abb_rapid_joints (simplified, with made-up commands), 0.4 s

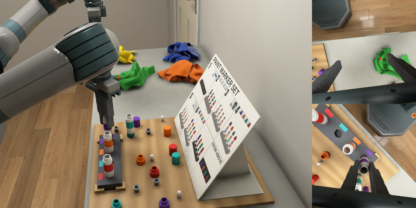R joints 118 12 -109 115 -69 68 -120, 463 20 113, 0 0 -100, -56 83 0, 27. L joints 116 68 -87 117 -68 109 -127, 456 397 243, 0 0 -100, 0 100 0, 128. Torso joints 583. Camera 496 -974 746, 12 86 -50, 99 -16 -4
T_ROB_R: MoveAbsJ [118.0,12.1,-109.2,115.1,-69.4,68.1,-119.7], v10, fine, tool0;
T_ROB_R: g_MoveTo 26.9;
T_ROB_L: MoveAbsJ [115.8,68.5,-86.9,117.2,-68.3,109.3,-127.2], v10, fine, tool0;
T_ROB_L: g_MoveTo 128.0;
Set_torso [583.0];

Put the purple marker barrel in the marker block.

T_ROB_R: MoveAbsJ [117.8,12.2,-109.5,115.4,-69.9,67.9,-119.6], v10, fine, tool0;
T_ROB_R: g_MoveTo 0.4;
T_ROB_L: MoveAbsJ [115.9,68.4,-86.9,117.2,-68.3,109.3,-127.2], v10, fine, tool0;
